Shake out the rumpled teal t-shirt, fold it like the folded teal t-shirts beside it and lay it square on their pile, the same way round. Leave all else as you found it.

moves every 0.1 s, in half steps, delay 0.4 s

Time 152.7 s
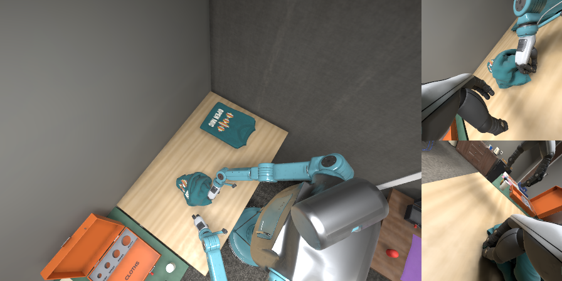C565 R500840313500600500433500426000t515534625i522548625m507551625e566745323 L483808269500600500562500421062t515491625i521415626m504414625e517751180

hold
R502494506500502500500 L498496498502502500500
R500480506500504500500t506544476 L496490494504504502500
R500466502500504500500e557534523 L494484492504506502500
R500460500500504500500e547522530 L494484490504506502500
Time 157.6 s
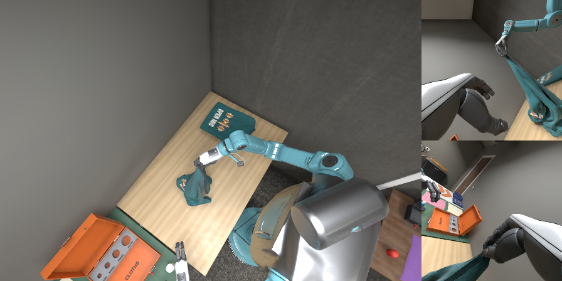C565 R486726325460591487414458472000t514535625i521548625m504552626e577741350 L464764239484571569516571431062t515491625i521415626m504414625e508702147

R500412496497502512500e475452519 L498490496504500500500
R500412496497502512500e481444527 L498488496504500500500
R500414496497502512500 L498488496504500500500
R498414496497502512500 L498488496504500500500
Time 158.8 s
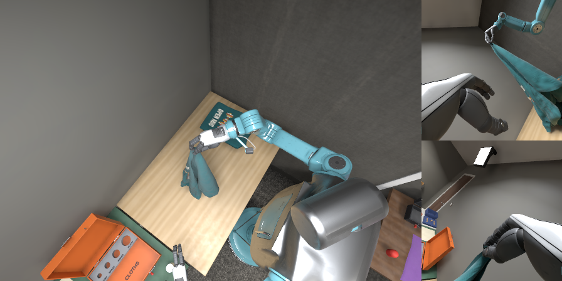C565 R485667323437576484427435479000t514535625i521548625m503552626e562707361 L463756237483564575514577438062t515491625i521415626m504414625e512703145

R500414496495502512500e502436506 L498488496504500500500
R498414496497502512500e498436500 L498490496504500500500
R500412496497502512500e494440492 L498488496504500500500
R500414496497502514500e502438494 L498488496504500500500e512508497
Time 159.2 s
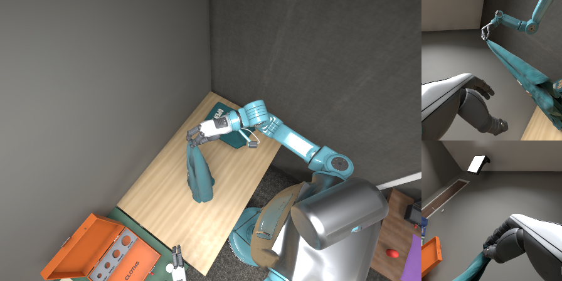C565 R484651322432571483431430481000t514535625i521548625m502552625e561697363 L462754236482562576514578439062t515491625i521415626m504414625e514704144

R500412496497502514500e508436496 L498488496504500502500e512514499
R500414496497502512500e512434495 L498490496504500502500
R498420496497502512500e512438493 L498490498504500500500
R498450500498502508500 L498494498
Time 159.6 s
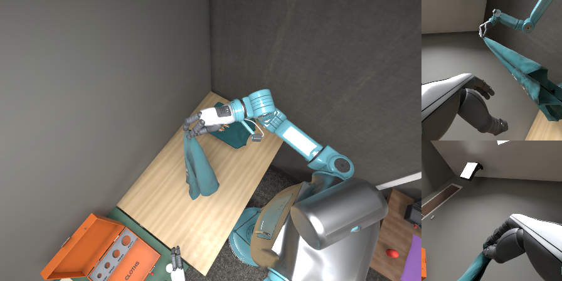C565 R484632321426565482437424484000t513535625i521548625m502552625e560683362 L462751235482560578514580442062t515491625i521415626m504414625e515705143

R500482500
hold
hold
hold
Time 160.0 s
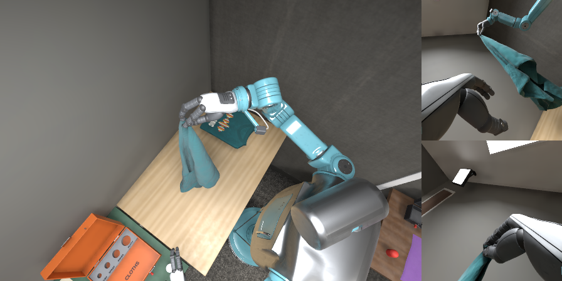C565 R484615321421558482443419486000t513535625i521548625m502552625e562669361 L462749235482558580513582444062t515491625i521415626m504414625e517706143

hold
hold
hold
hold
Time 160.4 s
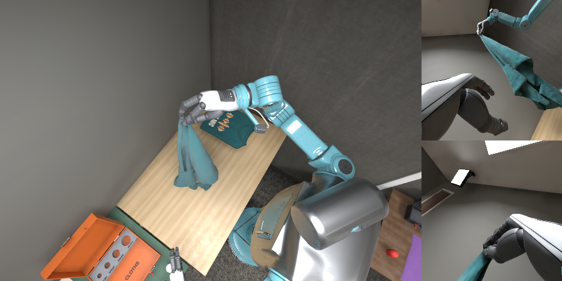C565 R483614321421558482444418486000t513535625i521548625m502552625e563667360 L461749234482558580513582444062t515491625i521415626m504414625e517706143

hold
hold
hold
hold
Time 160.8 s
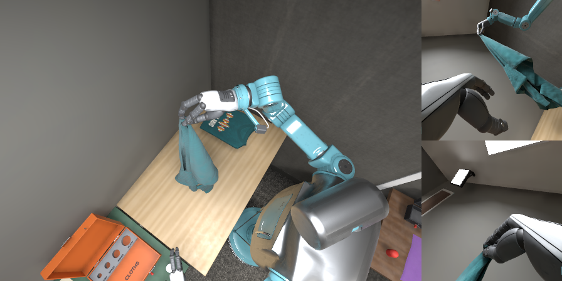C565 R483614321420558482444418486000t513535625i521548625m502552625e563667360 L461749234482558580513582444062t515491625i521415626m504414625e517706143

hold
hold
hold
hold
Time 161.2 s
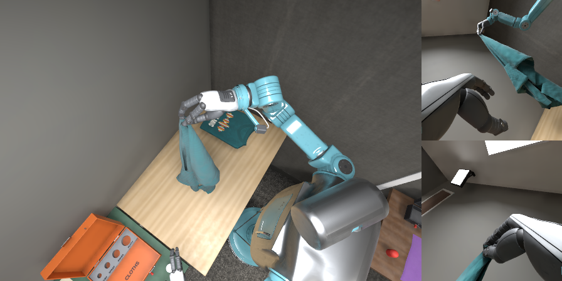C565 R483614321420558482444418486000t513535625i521548625m502552625e563667360 L461749234482558580513582444062t515491625i521415626m504414625e517706143

hold
hold
hold
hold
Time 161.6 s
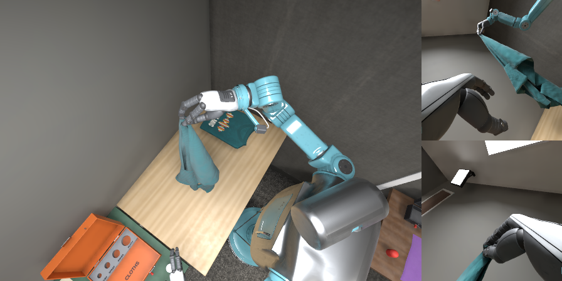C565 R483614321420558482444418486000t513535625i521548625m502552625e563667360 L461749234482558580513582444062t515491625i521415626m504414625e517706143

hold
hold
hold
hold
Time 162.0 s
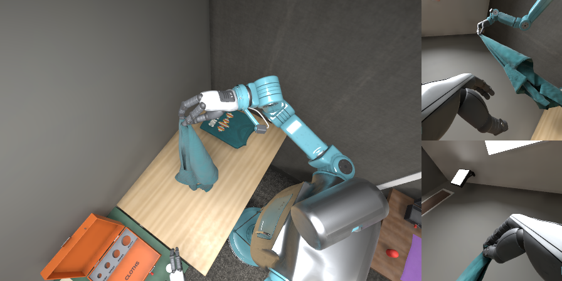C565 R483614321420558482444418486000t513535625i521548625m502552625e563667360 L461749234482558580513582444062t515491625i521415626m504414625e517706143

hold
hold
hold
L504500506505500486500t500502500i500498500m500499500
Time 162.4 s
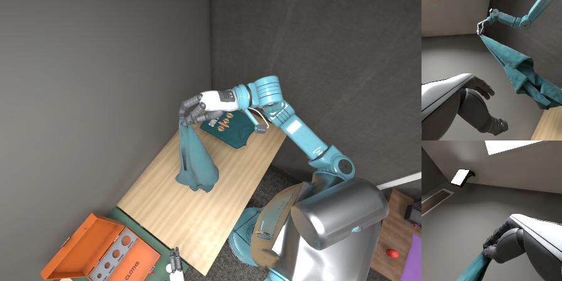C565 R483614321420558482444418486000t513535625i521548625m502552625e563667360 L461749234482558580513582444062t515491625i521415626m504414625e517706143

L506502510507502470500t500506500i500495500m500495500
R500500500 L505504514508502462500
L503502514508502462500
L505502514508502462500
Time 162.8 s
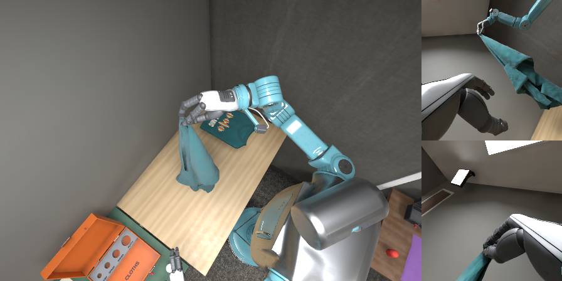C565 R484614321420558482444418486000t513535625i521548625m502552625e563667360 L462749235484557580516582445062t515491625i521414626m504414625e517706143

L505504512510502462500
L507504512510502462500
L505504514508502462500
L505504514508502462500
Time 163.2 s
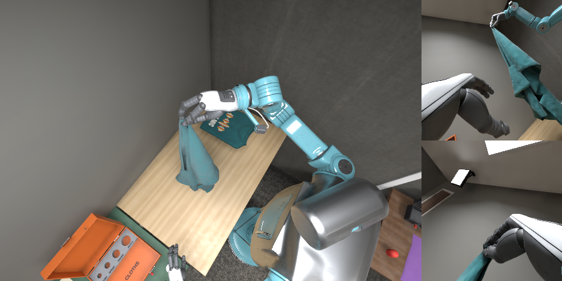C565 R483614321420558482444418486000t513535625i521548625m502552625e563667360 L463749238499555584535578449072t515497625i521410626m504410625e513705145

L505504514508502464500
L507504512508502464500
L507504512508502462500
L507506514508502462500
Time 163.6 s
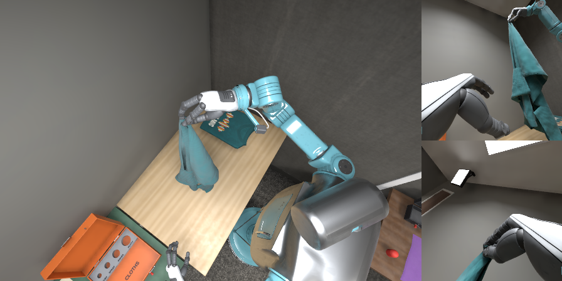C565 R483614321420558482444418486000t513535625i521548625m502552625e563667360 L465750241517546587558567454072t515497625i521410626m504409625e508704147

L507506514510502464500
L507506514510502464500
L507506514508502462500
L505506514508502462500
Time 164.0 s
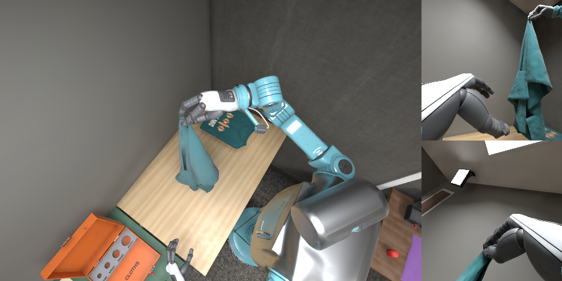C565 R483614321420558482444418486000t513535625i521548625m502552625e563667360 L467750244528536589572554456072t515497625i521410626m504409625e508706148

L507506512508502462500
L507506512508502462500
L509504514508502464500
L509504514508502464500
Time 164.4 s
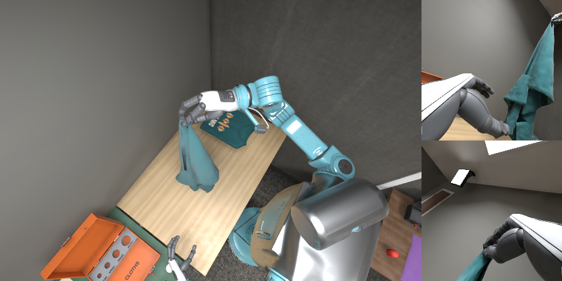C565 R483614321420558482444418486000t513535625i521548625m502552625e563667360 L469751247537521590583535458072t515497625i521410626m504409625e508711150

L509506514508502462500
L507504516508502462500
L507502520506504462500
L509502520506504462500
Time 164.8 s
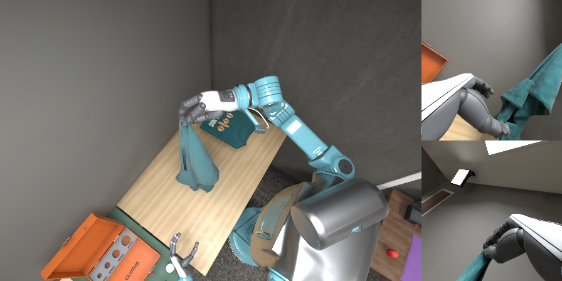C565 R483614321420558482444418486000t513535625i521548625m502552625e563667360 L471751250542504591590514458072t515497625i521410626m504409625e508714151

L509502520506504464500
L509500520506504464500
L509500520506504462500
L509502520504504462500
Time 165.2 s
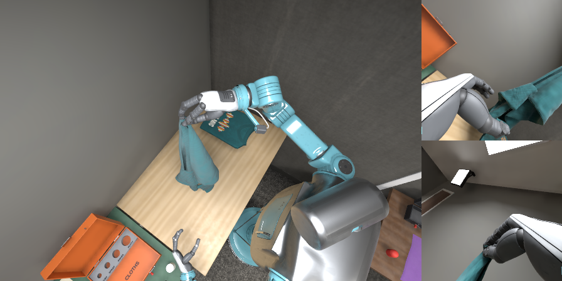C565 R483614321420558482444418486000t513535625i521548625m502552625e563667360 L473752254543485589589488456072t515497625i521410626m504409625e507718153

L509502520504504462500
L509502520506504462500
L509500520506504462500
L509500520506504462500
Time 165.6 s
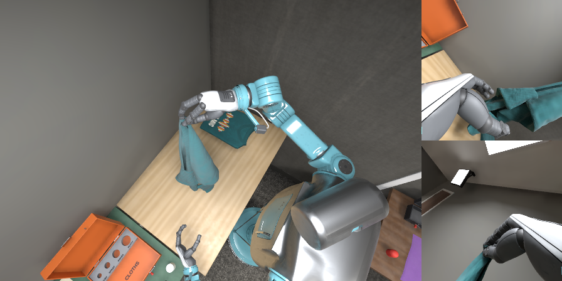C565 R483614321420558482444418486000t513535625i521548625m502552625e563667360 L474751258540471587582469452072t515497625i521410626m504409625e507719154

L509500520506504462500
L509500520506504462500
L511500521504504464500
L511500521504504464500
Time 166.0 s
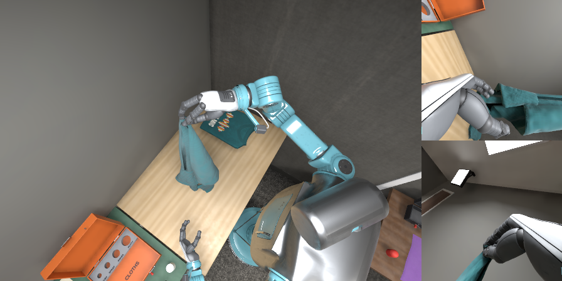C565 R483614321420558482444418486000t513535625i521548625m502552625e563667360 L476751262532457585569449448072t515497625i521410626m504409625e506721156

L511500521506504462500
L511500521506504462500e490504510
L511500521506504462500e483498511
L509498518506504462500e481494513
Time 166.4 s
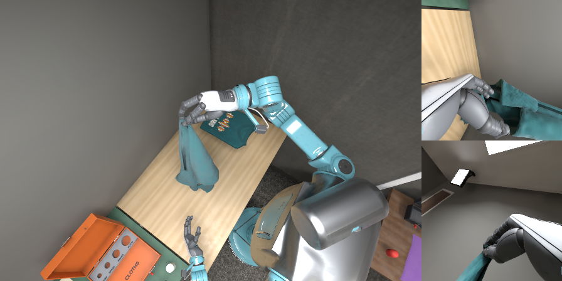C565 R483614321420558482444418486000t513535625i521548625m502552625e563667360 L478750267521447582551435444072t515497625i521410626m504409625e505723158

L511498521506504462500e481494513
L513498521504504464500e479492517
L511498519504504466500e473486519
L506498510503502478500e479488513
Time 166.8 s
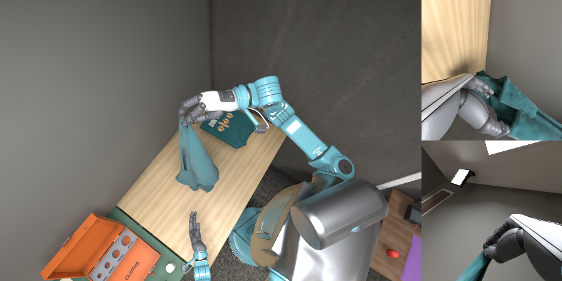C565 R483614321421558482444418486000t513535625i521548625m502552625e563667360 L480750272505438578526425439072t515497625i521410626m504409625e502724161

L502500504
hold
hold
hold
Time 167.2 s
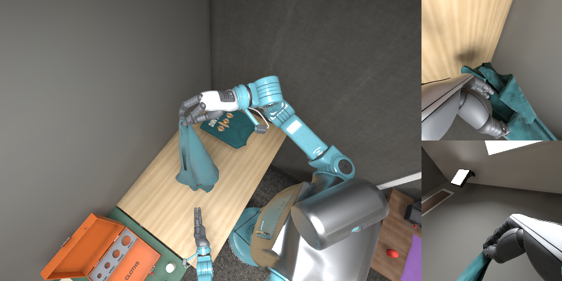C565 R484614321420558482444418486000t513535625i521548625m502552625e563667360 L481750275493436576508423436072t515497625i521410626m504409625e498722164

hold
hold
hold
hold
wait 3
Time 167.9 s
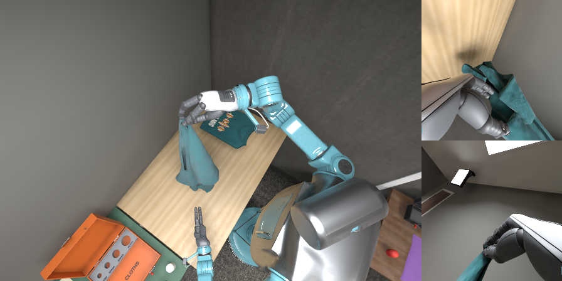C565 R483614321420558482444418486000t513535625i521548625m502552625e562668360 L481750275492436576507423436072t515497625i521410626m504409625e497721164

L501490518502504500500t500499500i500501500m500503500e485498515
L500480538504508500500t500497500i500503500m500505500e473496531
L500474548504510500500m500505500e468494537
L502476546504510500500t500497500i500503500e468490539
L504476544504510500500t500497500i500503500m500502500e466486540
L502474544504508500500t500497500e466486544
L500474546504508500500m500502500e468484547
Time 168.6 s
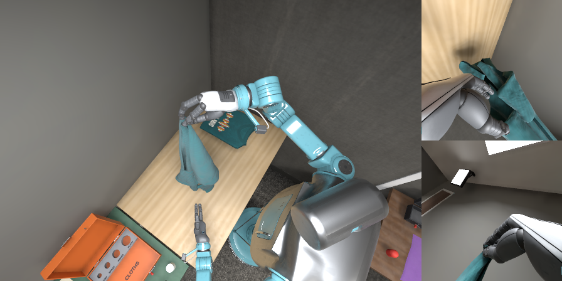C565 R483614321420558482444418486000t513535625i521548625m502552625e562668360 L481747280495434575505425434068t515495625i521412626m504413625e494721167

L502474546504510500500t500486499i500508499m500505499e468480551
L504476546504510500500t500499500i500500499m500501500e465474554
L502478542504508500500i500499500m500498500e467472555
L501484528504506500500e480480535
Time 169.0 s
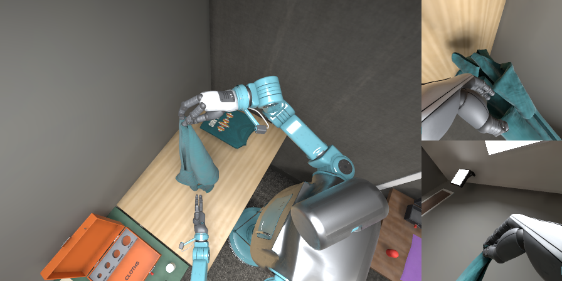C565 R483614321420558482444418486000t513535625i521548625m502552625e563668360 L482741290500432573500427432062t515492625i521415626m504415625e487719176

Le493492514
hold
hold
hold
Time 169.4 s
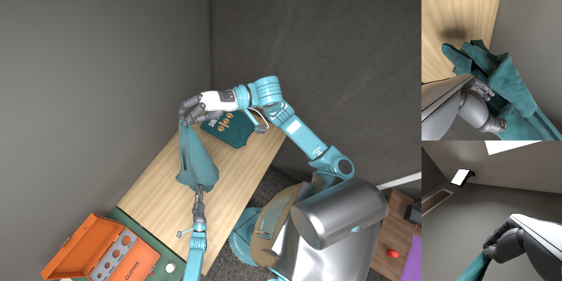C565 R483614321420558482444418486000t513535625i521548625m502552625e563667360 L483736300505429570495429429059t515490625i521416625m504416625e479713189

hold
hold
hold
hold
hold
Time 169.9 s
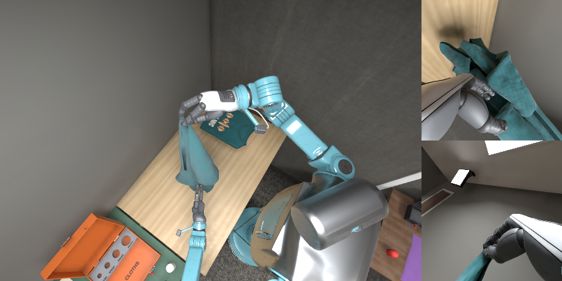C565 R483614321420558482444418486000t513535625i521548625m502552625e563668360 L483736300505429570495429429060t515491625i521416626m504415625e479713189

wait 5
L503494516t500498500i500502500m500503500
L509488530504500498500t500497500m500501500
L512484537t501483498i500511499m500506499
L510482537504500500500t500497500i500503500m500503500
L505478526504500500500t500488498i500508499m500506499
L501476514t499506500i500497500m500500501
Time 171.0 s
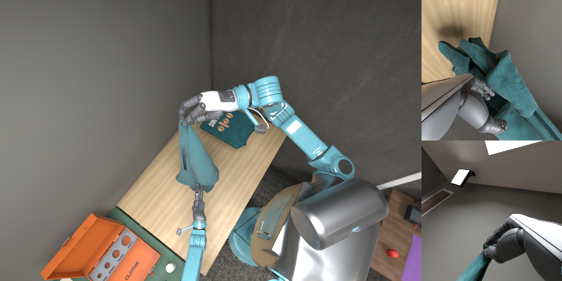C565 R483614321420558482444418486000t513535625i521548625m502552625e563667360 L483735303505428570495430428057t515489625i521417626m504417625e479714191

L500474508
L498472510502500500500
L498472510m500499500
L498476510
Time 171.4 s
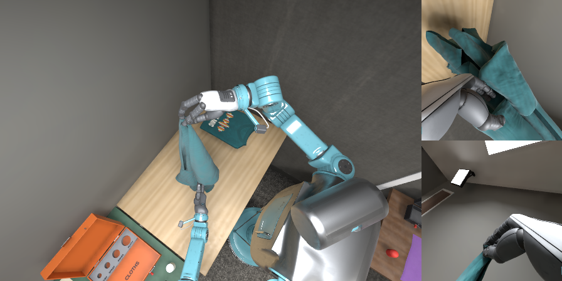C565 R483614321420558482444418486000t513535625i521548625m502552625e563667360 L485731308505427568495432427041t515479624i521424625m504422625e478715195

L498484506
hold
hold
hold
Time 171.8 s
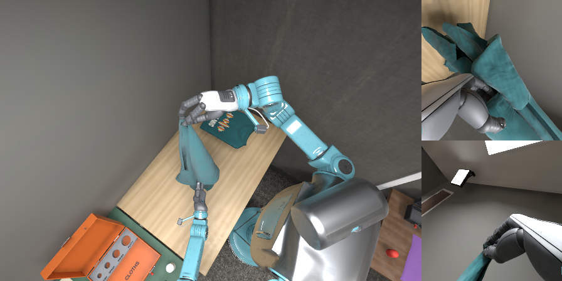C565 R483614321420558482444418486000t513535625i521548625m502552625e563667360 L484725310505426567495433426051t515486624i521420625m504420626e478713195

hold
hold
L498500498
hold
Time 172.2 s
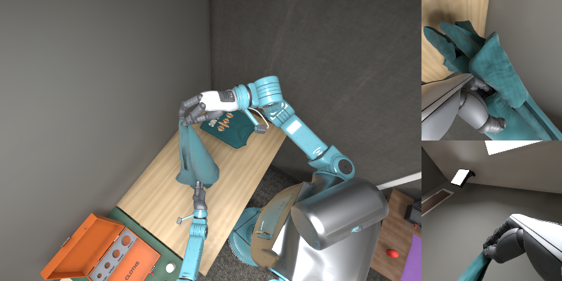C565 R483614321420558482444418486000t513535625i521548625m502552625e563668360 L484724311505426567495433426051t515486624i521420625m504420625e477713195

hold
hold
hold
hold
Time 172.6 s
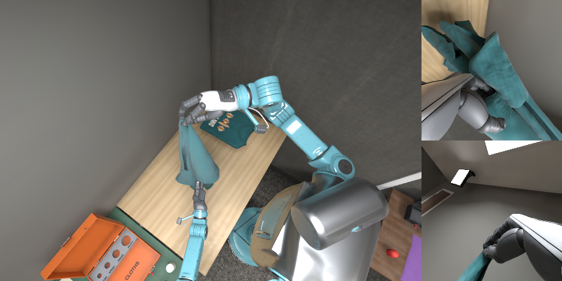C565 R483614321420558482444418486000t513535625i521548625m502552625e563668360 L484724310505426567495433426051t515486624i521420625m504420625e477713195

hold
hold
hold
hold
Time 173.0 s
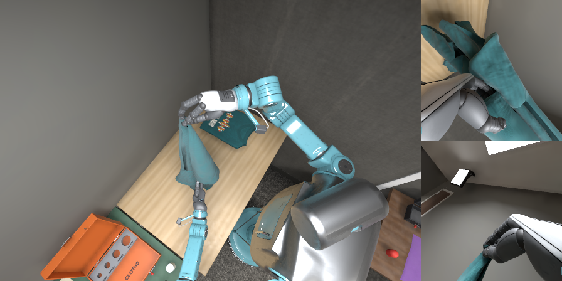C565 R483614321420558482444418486000t513535625i521548625m502552625e563668360 L484724310505426567495433426051t515486624i521420625m504420625e477713195

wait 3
Lt500496500i500503500m500504500
Lt500494500i500505500m500505500
Lm500505500
Lt500496500i500504500m500505500
Lt500496500i500504500m500505500
Li500504500m500505500
Lt500497500i500504500m500505500
